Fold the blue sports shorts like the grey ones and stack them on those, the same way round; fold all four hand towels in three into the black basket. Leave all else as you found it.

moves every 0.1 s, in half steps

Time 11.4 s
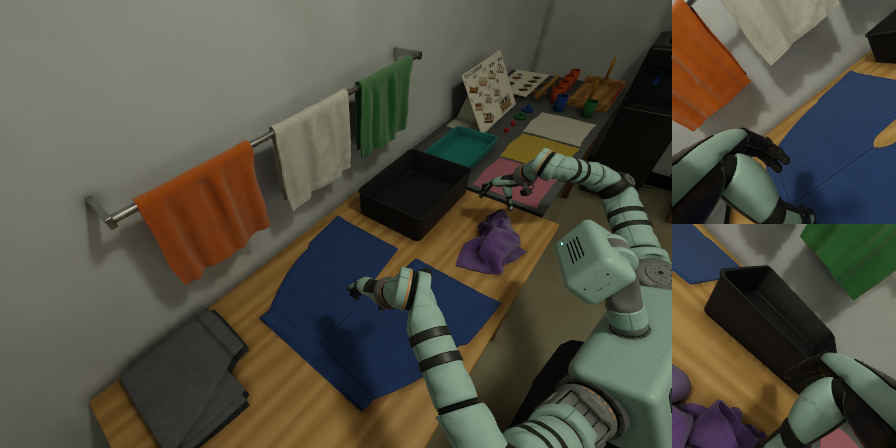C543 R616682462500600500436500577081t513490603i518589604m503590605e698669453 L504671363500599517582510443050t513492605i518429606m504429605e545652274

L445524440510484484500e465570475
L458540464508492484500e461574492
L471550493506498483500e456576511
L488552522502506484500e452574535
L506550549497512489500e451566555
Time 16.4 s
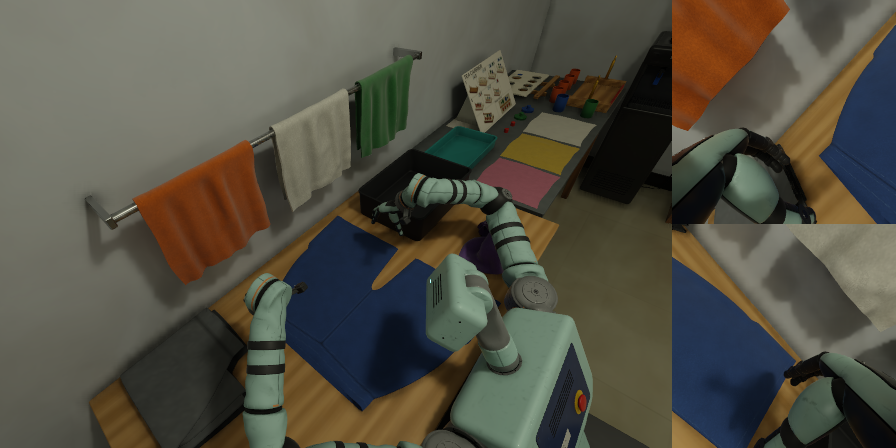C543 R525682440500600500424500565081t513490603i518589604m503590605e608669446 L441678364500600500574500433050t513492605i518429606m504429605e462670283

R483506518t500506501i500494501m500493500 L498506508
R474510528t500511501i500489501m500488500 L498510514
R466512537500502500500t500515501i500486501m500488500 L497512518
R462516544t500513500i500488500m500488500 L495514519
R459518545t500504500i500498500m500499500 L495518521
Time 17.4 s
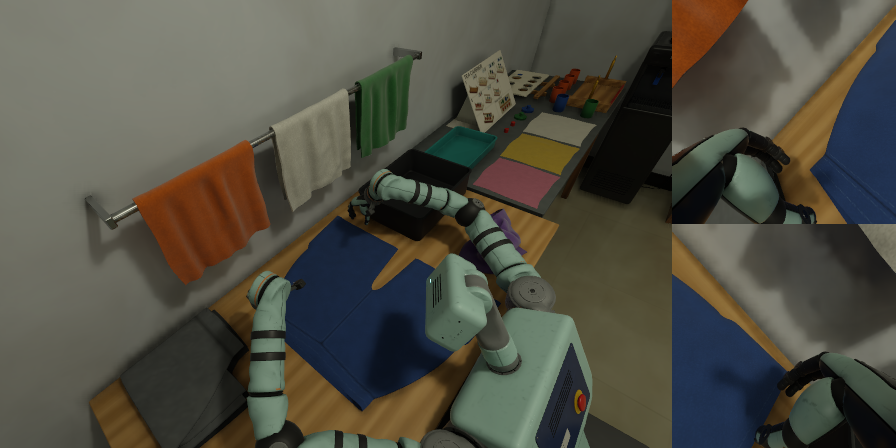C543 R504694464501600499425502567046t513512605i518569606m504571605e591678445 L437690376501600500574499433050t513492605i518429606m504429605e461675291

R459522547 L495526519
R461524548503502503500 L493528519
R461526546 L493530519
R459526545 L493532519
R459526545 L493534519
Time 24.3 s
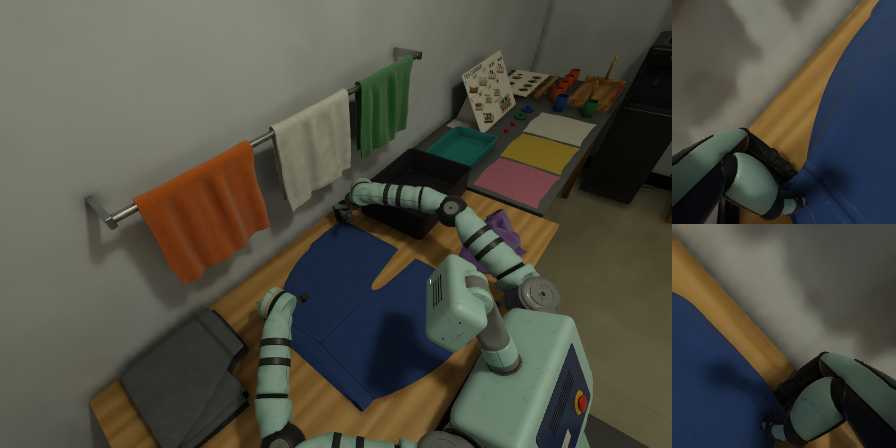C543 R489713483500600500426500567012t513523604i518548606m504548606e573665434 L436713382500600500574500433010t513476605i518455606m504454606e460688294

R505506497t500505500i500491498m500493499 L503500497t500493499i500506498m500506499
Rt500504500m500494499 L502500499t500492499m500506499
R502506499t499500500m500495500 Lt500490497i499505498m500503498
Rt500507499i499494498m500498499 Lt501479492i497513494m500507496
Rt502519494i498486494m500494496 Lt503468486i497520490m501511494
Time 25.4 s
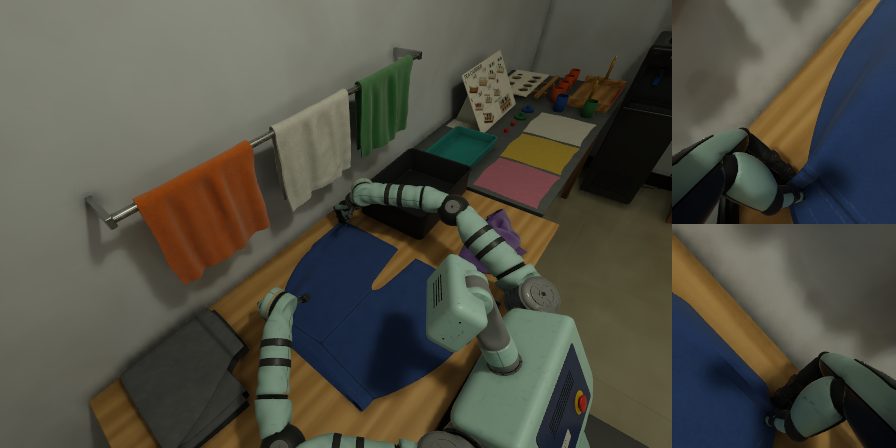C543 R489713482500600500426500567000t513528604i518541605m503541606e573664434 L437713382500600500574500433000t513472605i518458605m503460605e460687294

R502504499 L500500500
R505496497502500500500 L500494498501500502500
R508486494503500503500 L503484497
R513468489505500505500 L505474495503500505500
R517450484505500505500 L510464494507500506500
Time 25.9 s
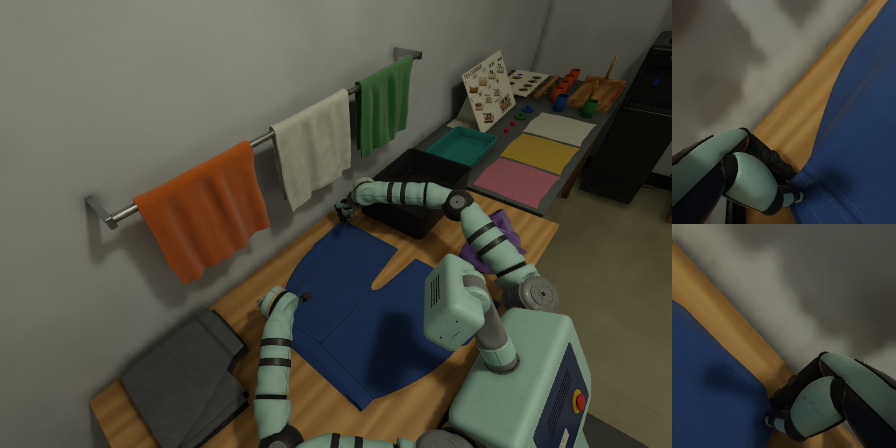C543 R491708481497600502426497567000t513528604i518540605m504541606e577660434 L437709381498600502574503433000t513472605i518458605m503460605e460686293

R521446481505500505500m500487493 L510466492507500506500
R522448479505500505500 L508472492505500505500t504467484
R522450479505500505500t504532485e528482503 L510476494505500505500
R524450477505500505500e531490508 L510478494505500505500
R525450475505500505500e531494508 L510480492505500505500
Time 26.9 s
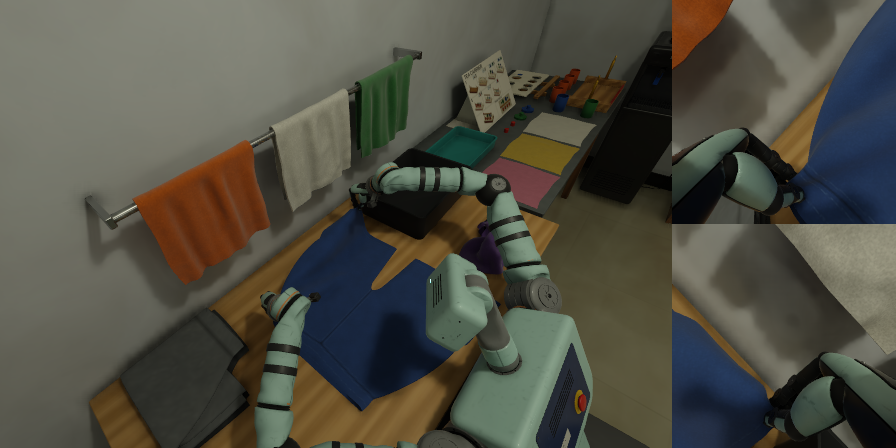C543 R504682468487599512427483566000t513528604i518540605m504541607e599651437 L441698378488599511573517434000t513472605i518458605m503460605e460682287

R532460471503500503500e525510508 L508490492503500505500
R530466473503500503500e521508507 L508494492503500505500
R524472477501500502500e513506505 L508494494503500503500
R519480484500500502500e507506504
R509490490 L503498497
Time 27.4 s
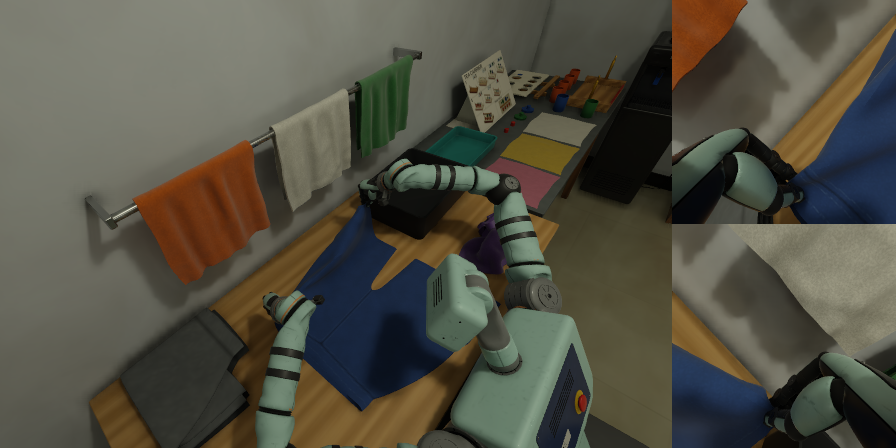C543 R510675463485598514428479566000t513528604i518540605m504541607e607652439 L443697377485598513572520434000t513472605i518458605m503460605e460682284

R503496497500500500500
hold
hold
hold
hold
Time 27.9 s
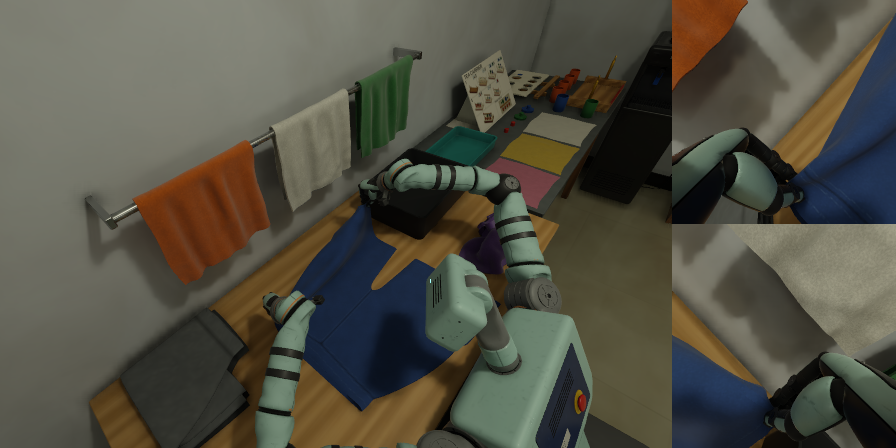C543 R510675463485598514428479566000t513528604i518540605m504541607e607652439 L443697377485598513572520434000t513472605i518458605m503460605e460682284

R500496498
R501494496
R501494496
hold
hold
hold
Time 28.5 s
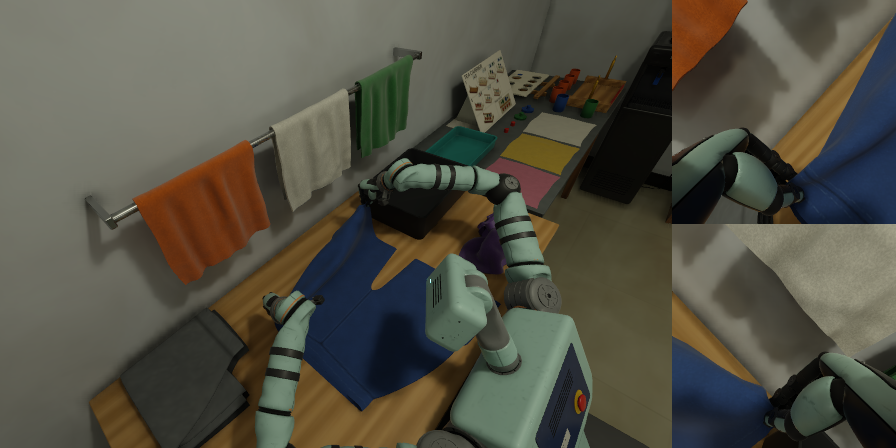C543 R510674463485598514428479566000t513528604i518540605m504541607e607652439 L443698377485598513572520434000t513472605i518458605m503460605e460682284

B493500500
B481501500
B468501501
B457501501
B448502500
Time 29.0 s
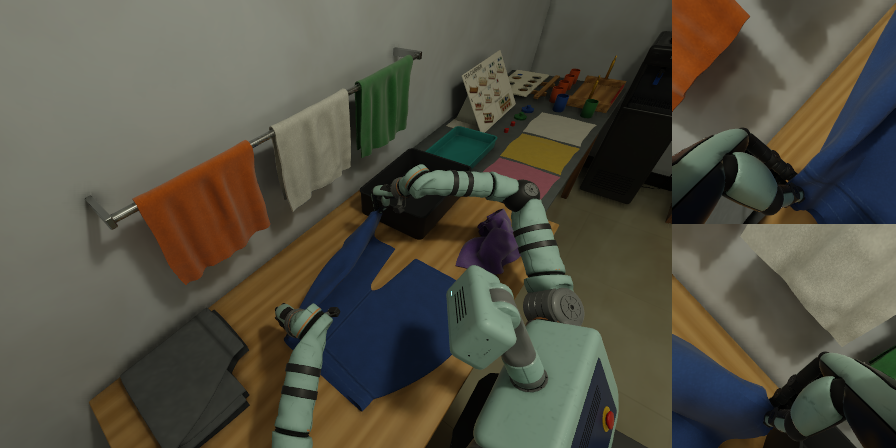C543 R519674454485598514428479566000t513528604i518540605m504541607e617652430 L452697368485598513573520434000t513472605i518458605m503460605e470682275

B442502500
B439501501
B440501501
B444502501
B451502501
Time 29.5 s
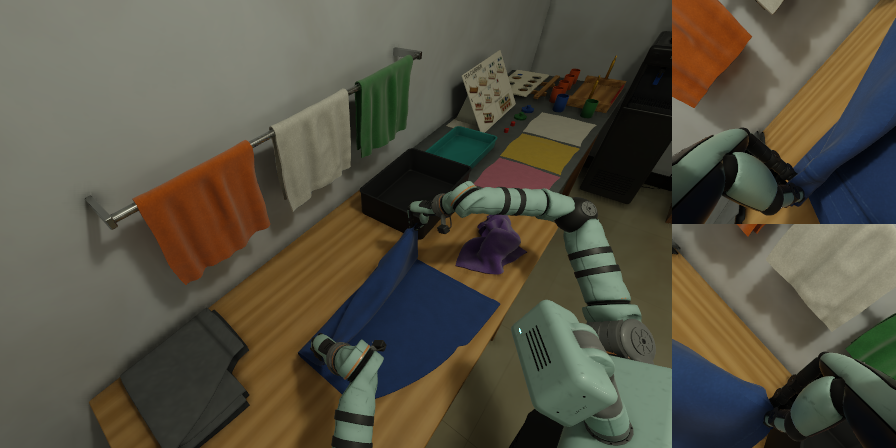C543 R545674430484598514427479566000t513528604i518540605m504541607e640652408 L479697344485598513573520434000t513472605i518458605m503460605e494682253

B460501500
B471501500
B485501500
hold
L498502501500500500500
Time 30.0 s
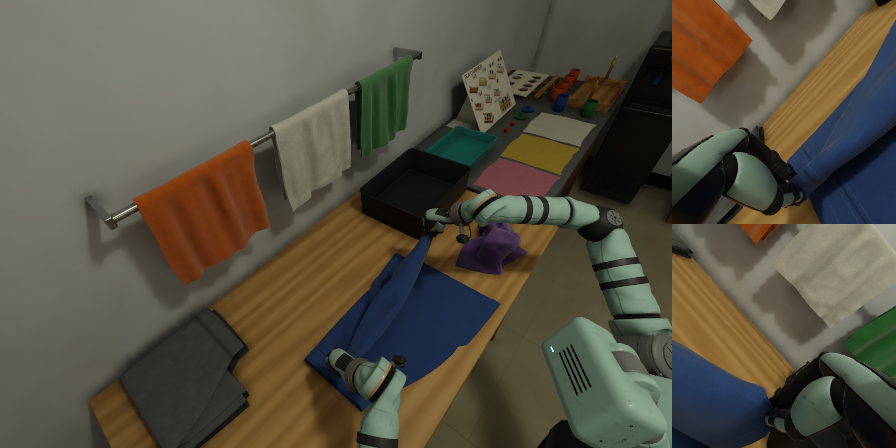C543 R552675423485598514427480566000t513528604i518540605m504541607e649652399 L486698337485598513573520434000t513472605i518458605m503460605e503682245

L500498500
hold
hold
hold
hold
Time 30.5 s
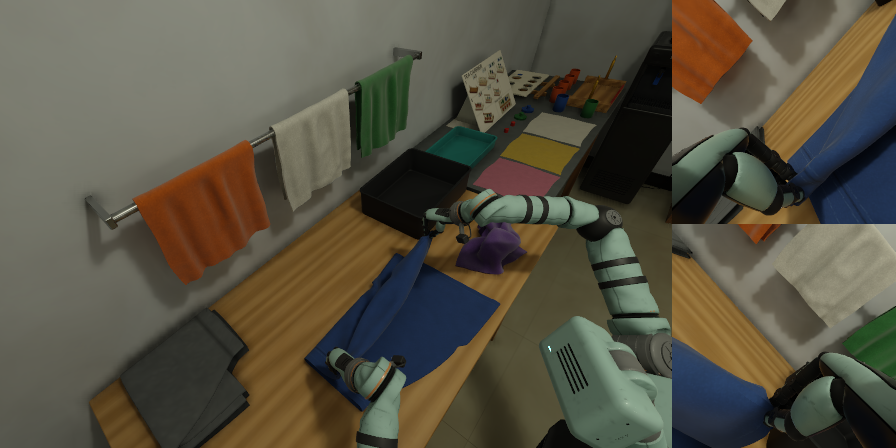C543 R553674423485598514427479566000t513528604i518540605m504541607e650652399 L486698337485598513573520434000t513472605i518458605m503460605e503682244

hold
hold
R503494497 L503494497
hold
hold
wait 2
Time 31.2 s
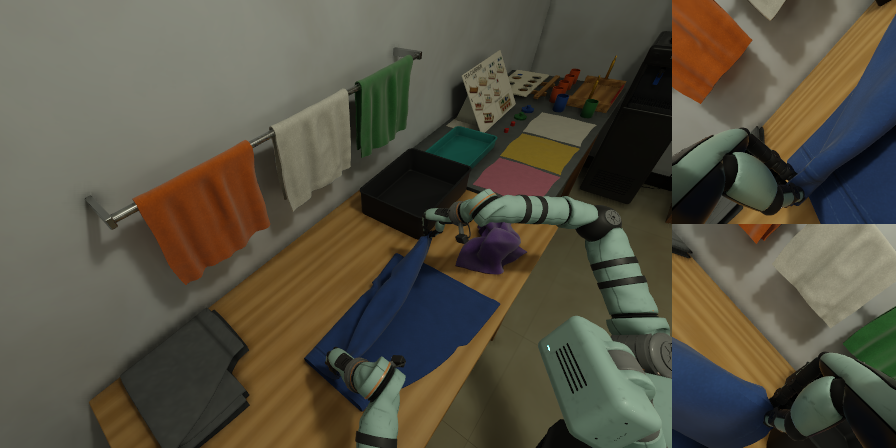C543 R552674423485598514427479566000t513528604i518540605m504541607e650652399 L486698337485598513573520434000t513472605i518458605m503460605e503682244

hold
L500498500
L498500501 B498500500
L495498505 B496500500
L494494507 B493500500
L492494508 B491500500
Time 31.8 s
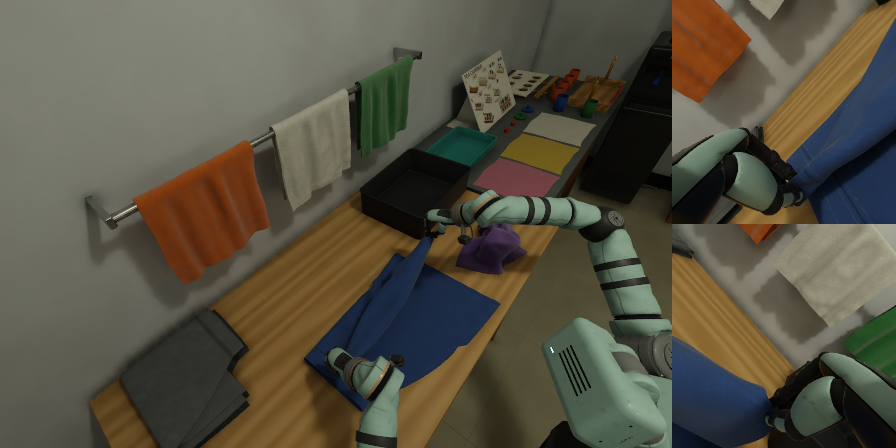C543 R554675421485598514427479566000t513528604i518541605m504541607e651652398 L485698337485598513573520434000t513472605i518458605m503460605e504683245

L487496511 B490501500
L484496514 B488501500
L480498515 B487500500
L481496518 B486500500
L480494520 B485501500
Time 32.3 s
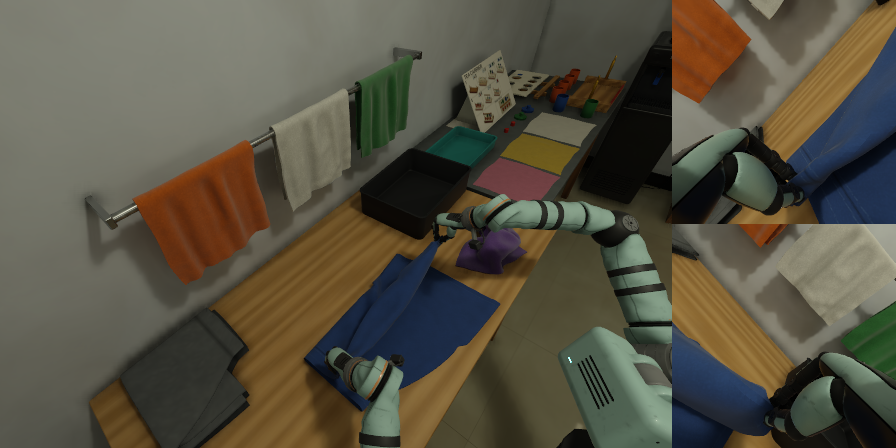C543 R559674417485598514427479566000t513528604i518541605m504541607e656652394 L485698338485598513573520434000t513472605i518458605m503460605e509684245

L481496518 B485501500
L479496517 B485501500
L479498519 B485501500
L481496516 B486500500
L486496515 B488500500
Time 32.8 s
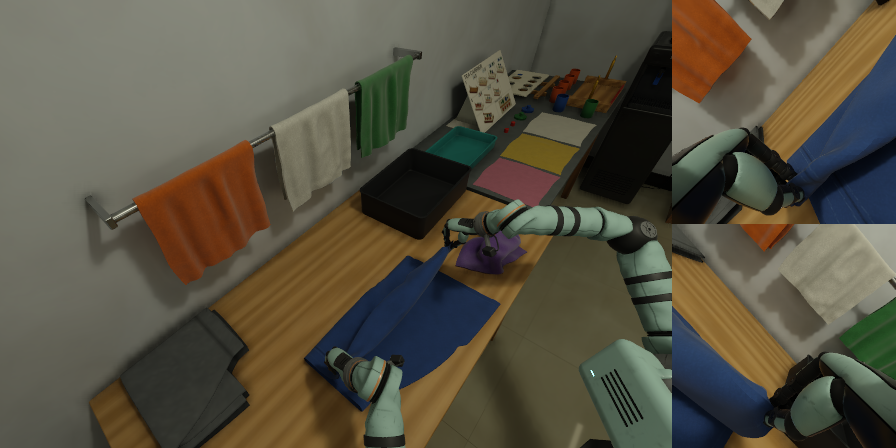C543 R565674411485598514427479566000t513528604i518541605m504541607e662652388 L485698337485598513573520434000t513472605i518458605m503460605e516685246

L486496513 B489501500
L487498511 B491501500
L490496506 B493500500
L495496505 B495500500
hold
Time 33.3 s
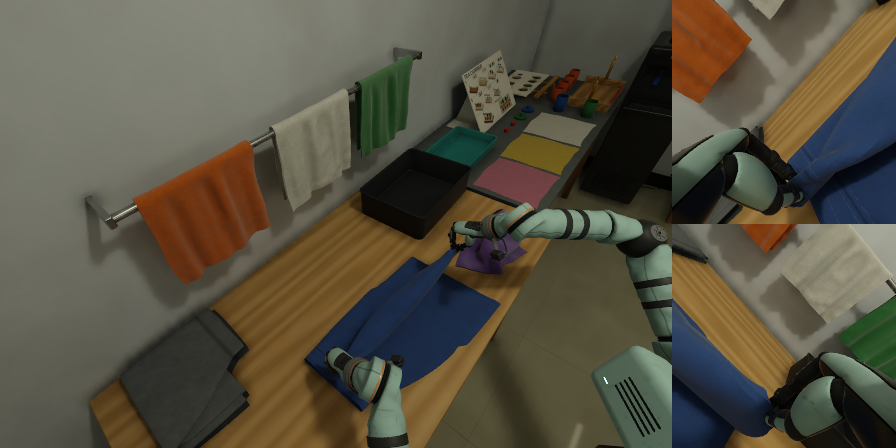C543 R568674408485598514427479566000t513528604i518541605m504541607e665652385 L485698337485598513573520434000t513472605i518458605m503460605e520685246

hold
hold
hold
hold
hold
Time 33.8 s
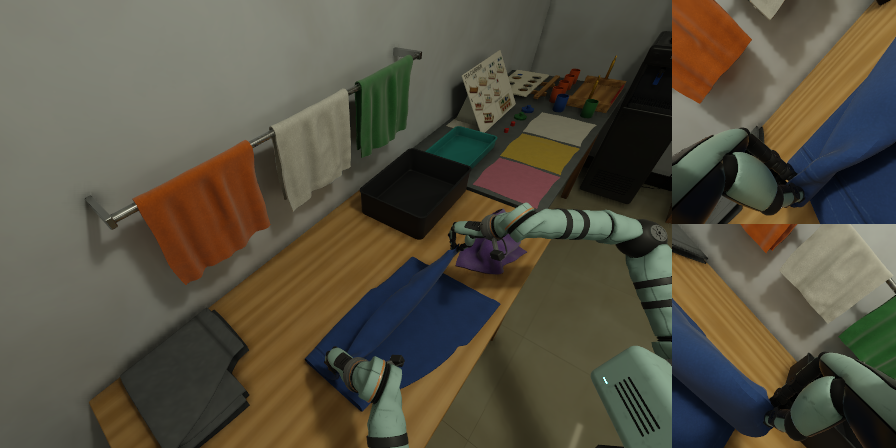C543 R568674408485598514427479566000t513528604i518541605m504541607e666652385 L485698337485598513573520434000t513472605i518458605m503460605e520685246

hold
hold
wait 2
R506506493 L503498497
R513514491501500502500 L505502497501500502500
R520522487505500505500 L505502495505500505500
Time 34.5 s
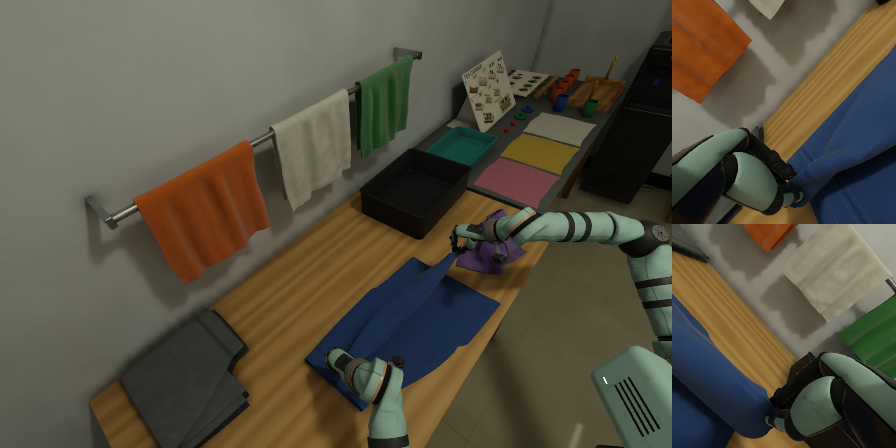C543 R569676408484598514428478566000t513528604i518541605m504541607e667653385 L485699337484598514572521434000t513472605i518458605m503460605e520685246

R523526481507500506500 L508500494505500505500
R526530480505500505500 L508502492505500505500
R528534480504500507500 L506504491507500506500
R528538478506500508500 L506506493507500506500
R526538480507500506500 L508508492507500506500
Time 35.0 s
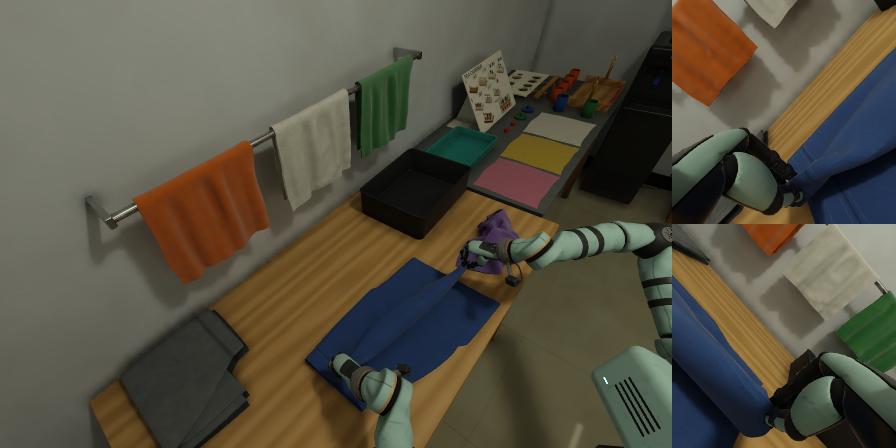C543 R576687402477595521430468564000t513528604i518541605m504541607e677658387 L487701336478595520571530436000t513472605i518458605m503460605e519688241

R525538482507500506500 L508508492507500506500
R524538479506500508500 L508508492507500506500
R523538481504500507500 L508510492506500508500
R523540483505500505500 L506514491506500508500
R521542483507500506500 L506516491506500508500
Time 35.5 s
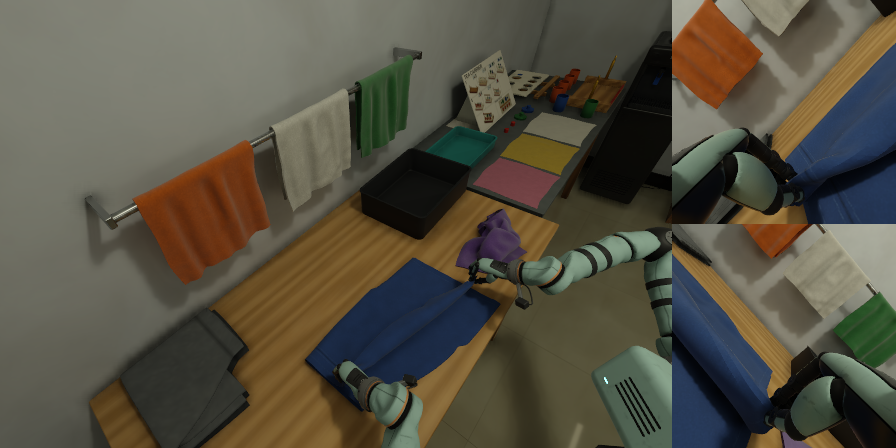C543 R582699398471592527432460562000t513529604i518541605m504541607e684663388 L488705334471592526568539438000t513472605i518458605m503459606e518691236

R521542483507500506500 L508518492506500508500
R518538486505500505500 L506518491506500508500
R516536487505500505500 L506518491507500506500
R513528489505500505500 L506514493505500505500
R508518492 L503510495503500505500
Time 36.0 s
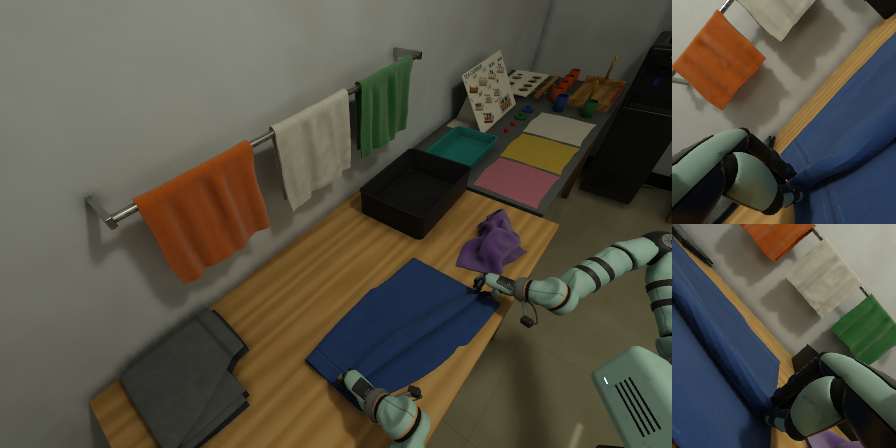C543 R586709395466588532435453560000t513529604i518541605m504541607e687668389 L490710333465589531566546440000t513472605i518458605m503459606e518696232

R505508495 L503504497
R503500497500498500500
hold
hold
Rt504531486 L500496498500500498500
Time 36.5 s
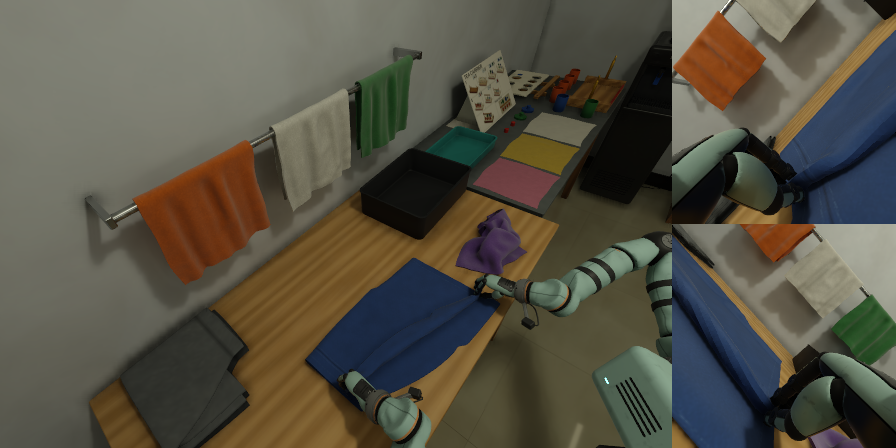C543 R586710394465588531435453559000t513528604i518541605m504541607e688668389 L490710333465588531565547440000t513472605i518458605m503459606e518696231

R502498499499500498500t502522491i498487493m500494495 L500496498499500498500t502476490i498514493m501504496
R502496499495500495500t501505498i499503499m499509500 L502496499495500495500t500494497i500497499m501492499
R502494499493500494500t500493500i500515501m499514499e490490498 L502494499493500494500t500507499i500485500m501486500
R502494499494500492500t500489500i500516500m500512499 L502492499493500494500t499510500i499484500m500488499
R503492497494500492500t500488501i500516499m500512499 L503492497494500492500t500512501i499485499m500487500
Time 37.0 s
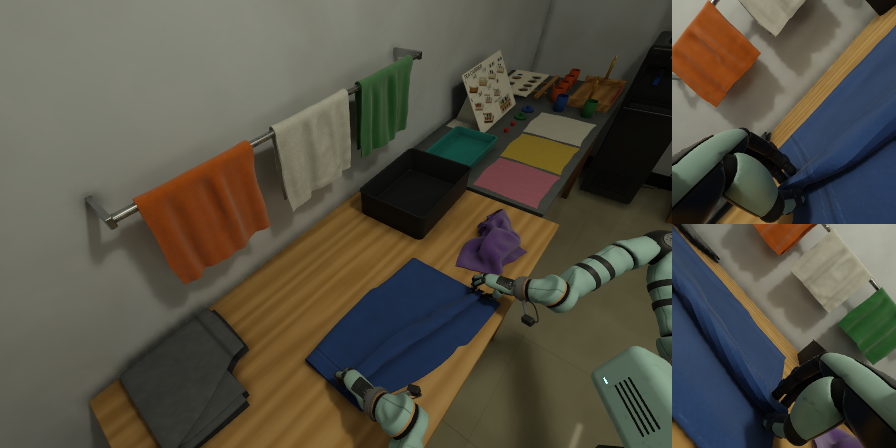C543 R587710394470592527432460562020t513523604i518556606m503555605e688666389 L490710333470592527568540438020t513477604i518444606m504446605e518695233

R503492497493500494500t500494500i500507499m500506499 L503494497496500493500t500506501i499493500m500493500
R503492497495500495500t500499500i500501500m500503500 L503494497495500495500t500502500i500499500m500497500
R502494499497500495500 L502494499495500495500t500499500
R500496498497500495500 L502494499497500497500
R500496498 Li500501500
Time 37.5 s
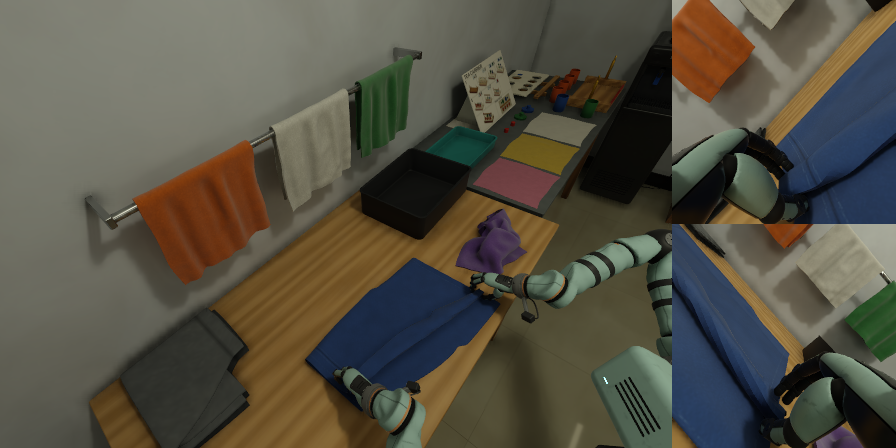C543 R587709394475594523430466563027t513520604i518559605m503559605e687665388 L491709332474594523569534437027t513480605i518441605m503441605e518693234

hold
hold
hold
R500498498497500497500 L502498499499500498500
R500498498493500494500 L503498497495500495500
R500498498490500489500 L505498495494500492500
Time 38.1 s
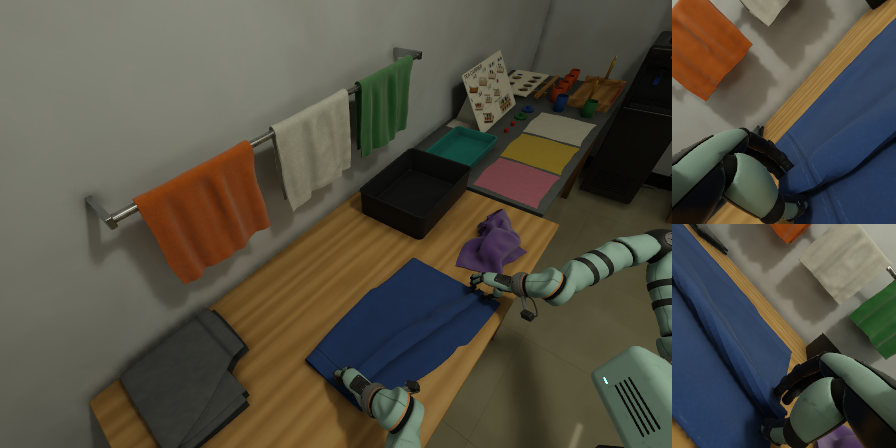C543 R587710394478596519429471564027t513520604i518559605m503559605e686665388 L491709332477595521570531436027t513480605i518441605m503441605e518693234

R501500496489500487500 L507498496492500490500
R499500496486500484500 L507498496488500489500
R500500494484500483500 L510498494488500489500
R502498492484500483500 L512498493489500487500
R502498492487500484500 L514498493489500487500
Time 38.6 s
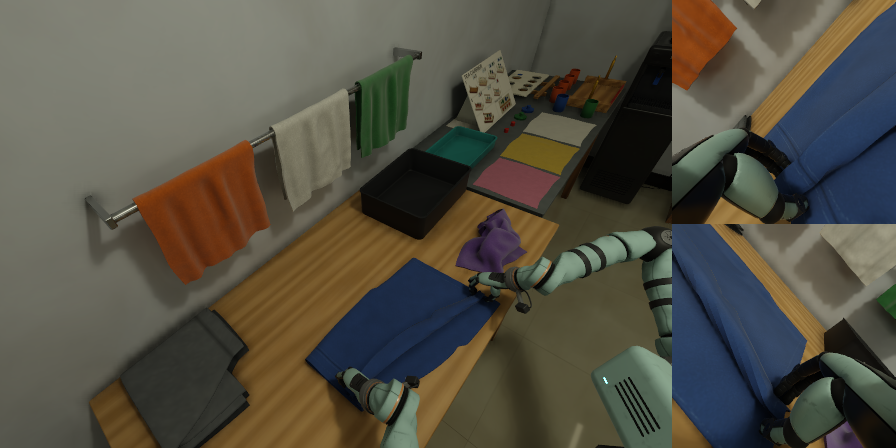C543 R588711392493600506426491567027t513520604i518559605m503559605e682663388 L494710330488599511573516434027t513480605i518441605m503441605e518690237

R503498488492500490500 L516498494494500492500
R506498485495500495500 L517498492497500497500
R510498484 L517498490497500497500
R511498480 L519496490497500497500
R514496477499500498500 L523496489497500497500
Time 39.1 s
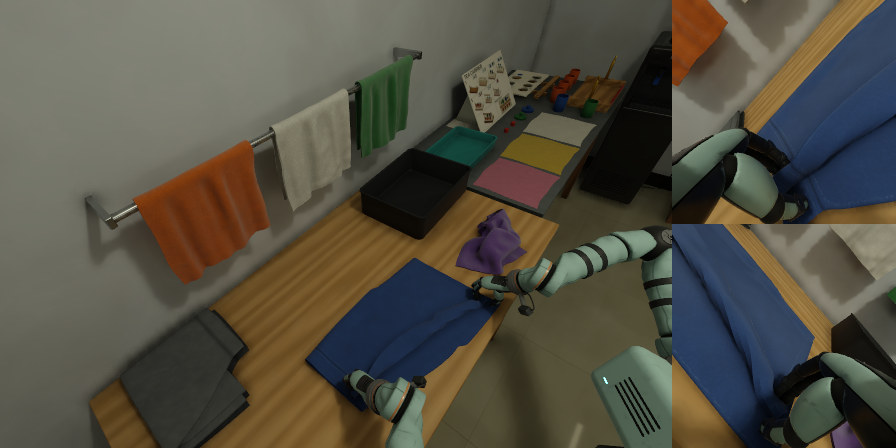C543 R589711388497600502426496567027t513520604i518559605m503559605e682662388 L498710329492599507574511433027t513480605i518441605m503441605e518689237

R517496475 L523498489497500497500
R518498472499500498500 L524498488497500497500
R518498470499500498500 L526496488497500495500
R520496470 L525496490
R520496472497500497500m500499500 L525496490499500498500
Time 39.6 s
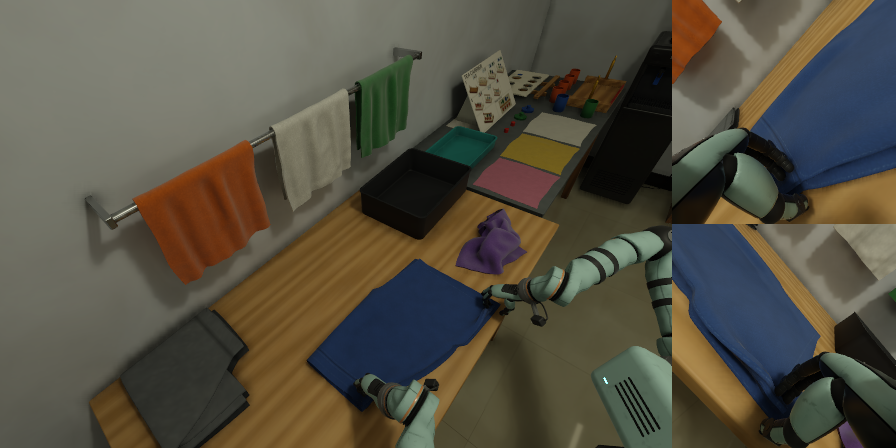C543 R595711380499600501426498567027t513520604i518559605m503560605e684661388 L505711326495600505574507433027t513480605i518441605m503441605e518687235

R514498477 L521496491499500498500
R511500482 L514498493499500498500
hold
R503498497
Rm500498499 L502496499
R502498499
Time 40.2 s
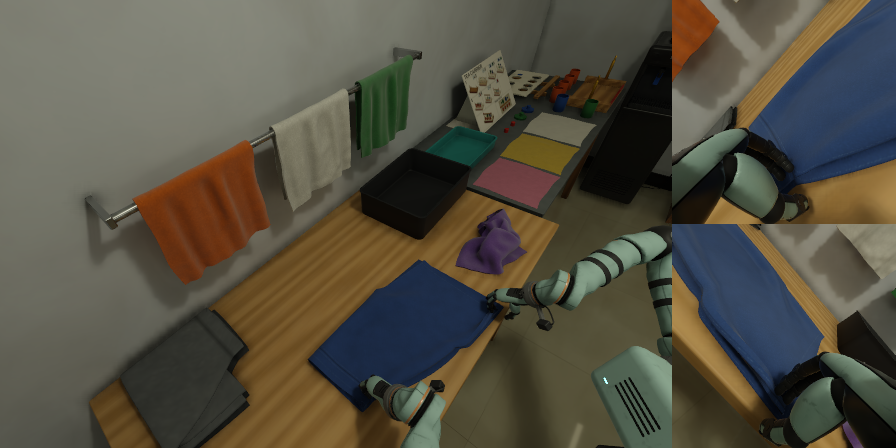C543 R596711377500600500426500567027t513520604i518560605m503559605e685661387 L508711325496600504574505433027t513480605i518441605m503441605e518687235

Ri500498499
hold
R501490496t500494500i499505500m500506500 L500490498498504500500t500506500i500495500m500494501
R500476494500496500500t500493500i499508500m500508500 L501476496497508497500t500507500i500493500m500493501
R498462491500490500500i499508500m500508500 L501462494497514497500m500494500
R493452486500484500500i500503500m500503500 L500454492495522495500
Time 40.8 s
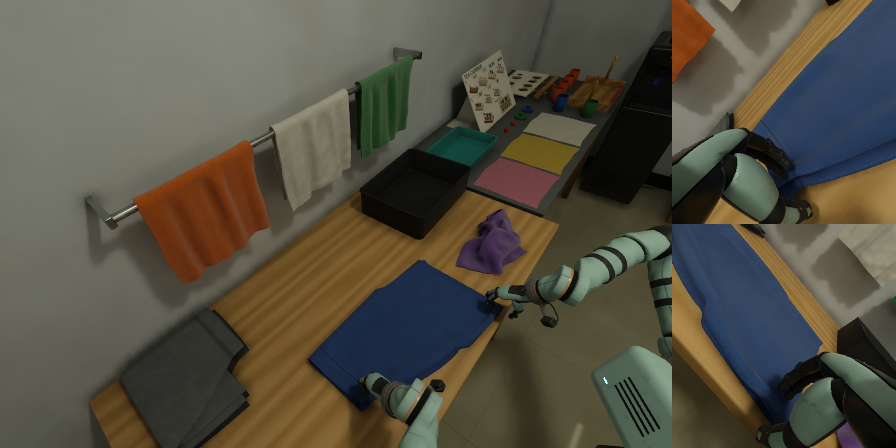C543 R596705376500600500422500563040t513514604i517566605m503566605e685660387 L508705324498600501568502427039t513486605i518435605m503434605e519685235

R487454478500480500500e487498503 L501458488495528495500
R481466468500474500500e480500505 L500468485499532498500
R474476456500468500500 L496478483500534500500
R468478446500468500500 L497482479500534500500
R462480439500468502500 L498484475500534500500
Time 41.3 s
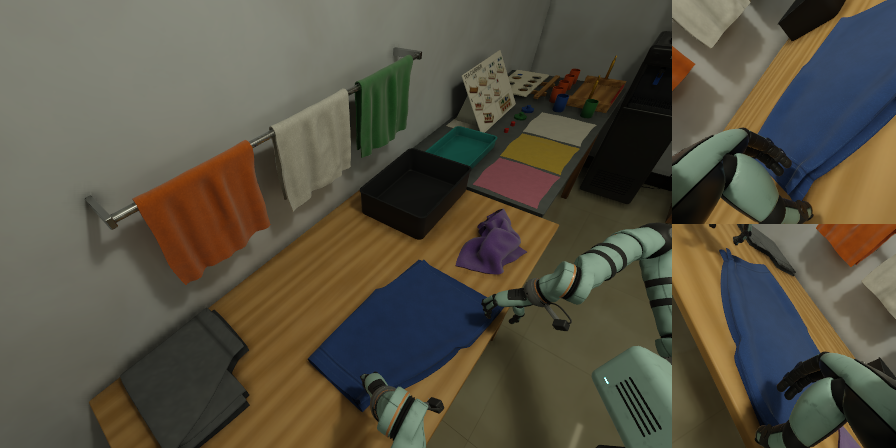C543 R589698365501600500408500540040t513513604i517566605m503566605e679658387 L507698319500600500542500409040t513487605i518434605m503434605e519684231

R459482434500468502500 L498486475500534500500
R456486429500468500500 L498488477500532500500
R453488424498468500500 L500488477500532500500
R454490422498468501500 L504490478500534500500
R456490423500468502500 L505492481500534500500
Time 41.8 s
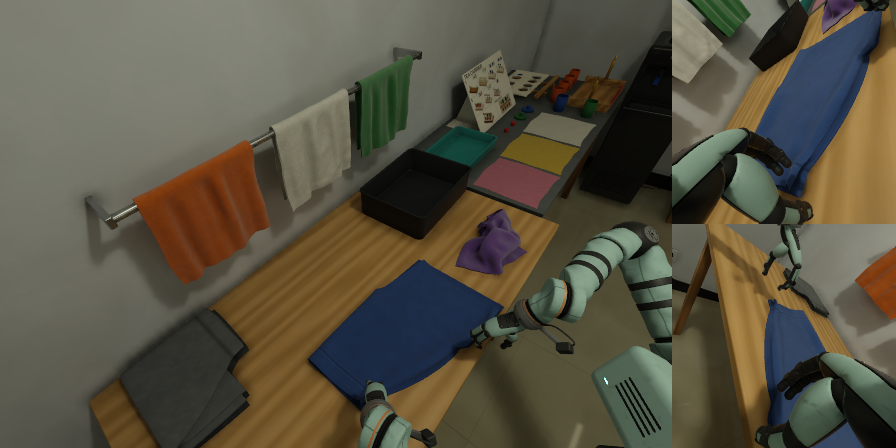C543 R576695345501600500400501510041t513513604i517566605m503566605e662654385 L507696313500600500510500401040t513487605i518434605m503434605e519686226

R457494425500466502500e432494484 L506494483500534500500
R459496427500466502500 L508496486500532500500
R461496428498468501500 L511496488499530498500
R461498426498468501500 L513496489498530500500
R461498426500466502500 L513496491500530500500
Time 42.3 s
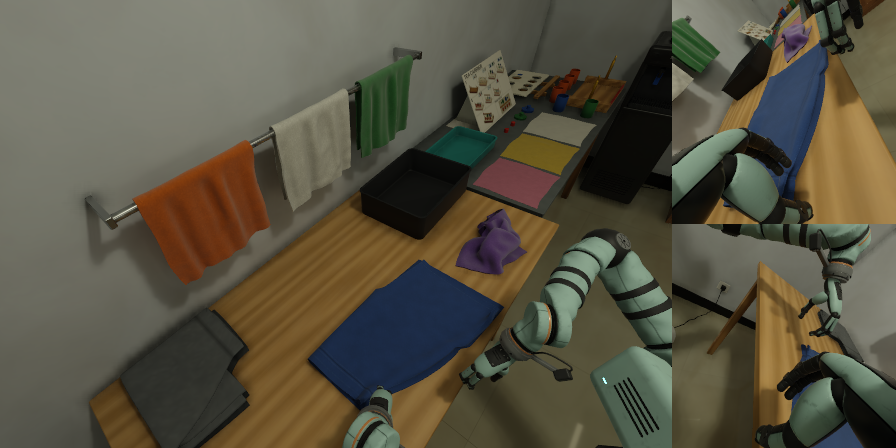C543 R564695324501600500403501478041t513513604i517566605m503566605e643653380 L509696310500600500480500402040t513487605i518434605m503434605e518687226

R462498424500466502500 L513498491500528500500
R464500423498468501500 L513498489500528500500
R464500423498468501500 L513496489500530500500
R463498420500466502500 L515496491500530500500
R463500420500466502500 L515496491500530500500
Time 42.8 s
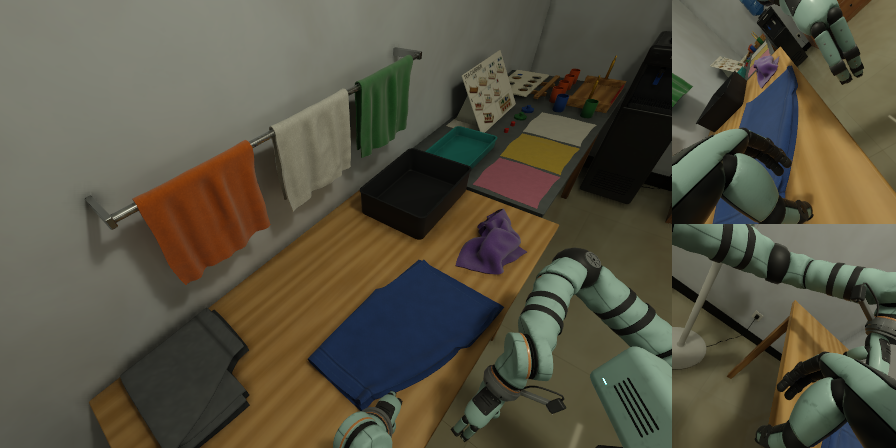C543 R553695302501600500415501448041t513513604i517566605m503566605e624656370 L512696307500600501453501412040t513487605i518434605m503434605e518688228

R465500421500468502500 L513496491498528500500
R468502424500470502500e441524448 L513496491498526500500
R473502437500474502500e452522453 L513496491500522500500
R481500454500482502500 L510496494500516500500
R489500472498490501500 L507498498500510500500
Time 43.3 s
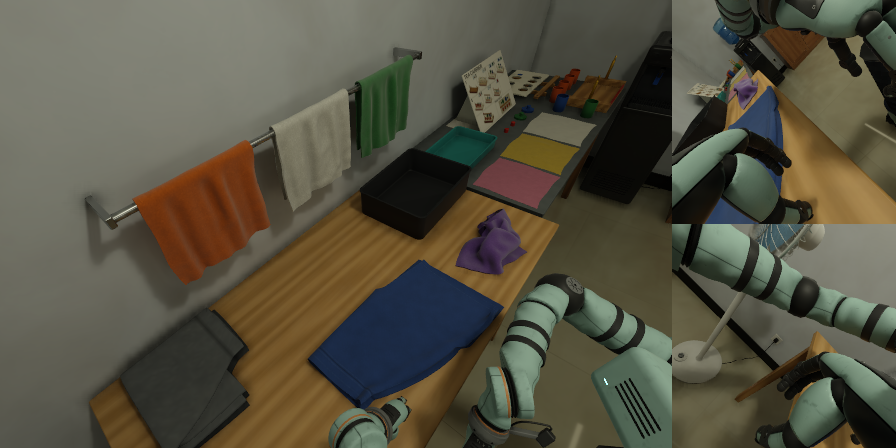C543 R545696286501600500429501430041t513513604i517566605m503566605e609661356 L514696305500600500437501423040t513487605i518434605m503434605e518688230

R497498489
R502496499500500502500
R504496501
hold
L502496499
hold
R503496503
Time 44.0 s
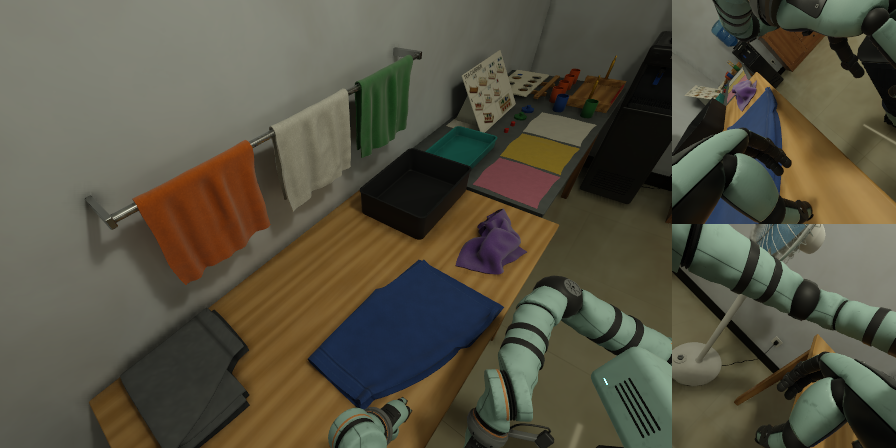C543 R544696284500600500430500429041t513513604i517566605m503566605e608661355 L514696305501600500435501424040t513487605i518434605m503434605e518688230

hold
hold
hold
Le500490500
Le502472490
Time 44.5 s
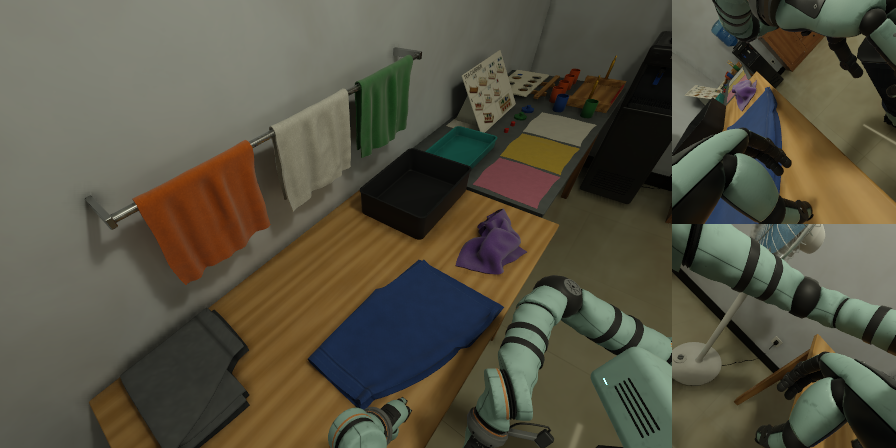C543 R544696285500600500430500429041t513513604i517566605m503566605e609661355 L514696305501600500435500424040t513487605i518434605m503434605e518687229

Le503462486
Le505462489
Le507462489
Le506462493
Le504474499
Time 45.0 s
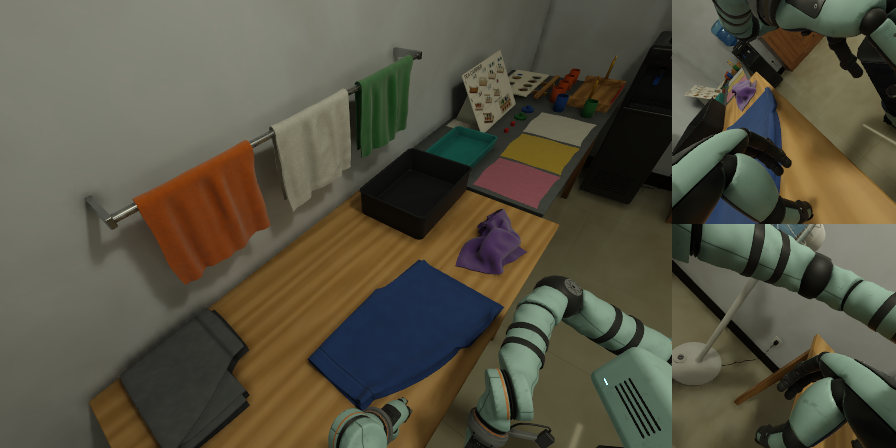C543 R544696284500600500430500429041t513513604i517566605m503566605e609661355 L514696305501600500435500424040t513487605i518434605m503434605e520675224

hold
hold
hold
hold
hold
B503500500
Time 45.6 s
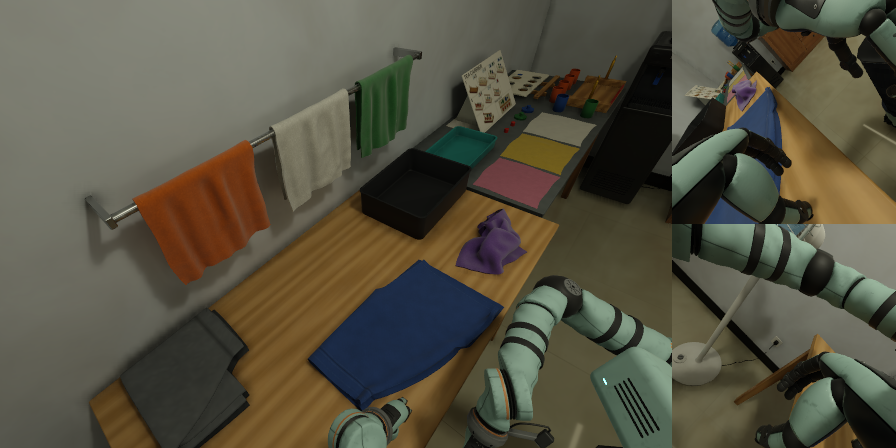C543 R544696285500600500430500429041t513513604i517566605m503566605e609662355 L514696305500600500435501424040t513487605i518434605m503434605e521674224

B511500499
B520501498
B529502497
B537502496
B544502496
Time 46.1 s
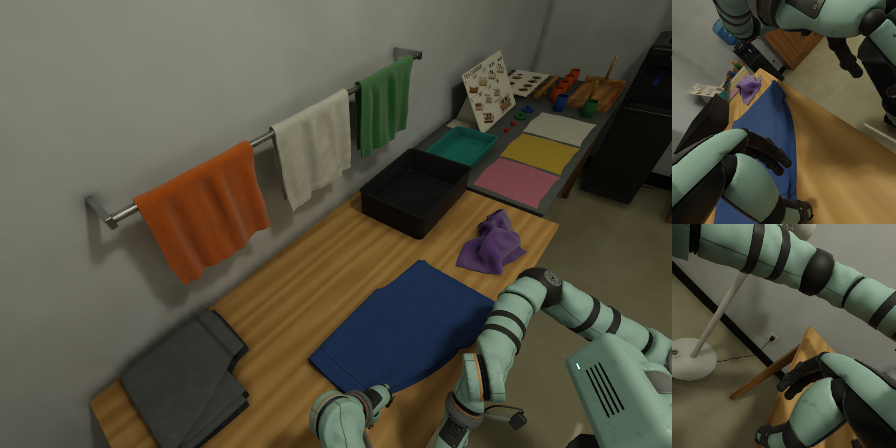C543 R536696292500600500429500429041t513513604i517566605m503566605e599662364 L506696312500600500435501424040t513487605i518434605m503434605e510674233

B549502496
B552502495
B553502495
B553502495
B550502495
